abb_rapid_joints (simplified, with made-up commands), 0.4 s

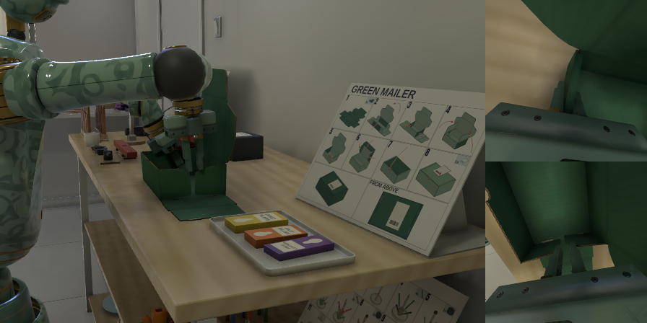R joints 114 34 -95 112 124 -104 21, 496 -115 79, 9 0 -100, 100 0 9, 15. L joints 100 35 -95 122 85 -102 121, 527 108 24, 48 -1 -88, -2 -100 0, 9. Torso joints 186. Base. Camera 150 -1299 332, 36 91 -19, 93 -37 0
T_ROB_R: MoveAbsJ [113.8,33.8,-94.9,112.4,123.7,-104.0,21.1], v10, fine, tool0;
T_ROB_R: g_MoveTo 15.4;
T_ROB_L: MoveAbsJ [100.4,34.5,-95.2,122.1,84.7,-102.0,121.1], v10, fine, tool0;
T_ROB_L: g_MoveTo 9.5;
Set_torso [185.6];
Set_base [0.0,0.0,0.0];

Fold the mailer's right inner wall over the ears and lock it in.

T_ROB_R: MoveAbsJ [118.2,42.3,-95.4,112.1,132.9,-103.0,28.4], v150, fine, tool0;
T_ROB_R: g_MoveTo 15.9;
T_ROB_L: MoveAbsJ [99.7,34.4,-95.5,122.3,82.9,-101.5,121.3], v10, fine, tool0;
T_ROB_L: g_MoveTo 8.8;
Set_base [0.0,0.1,0.0];
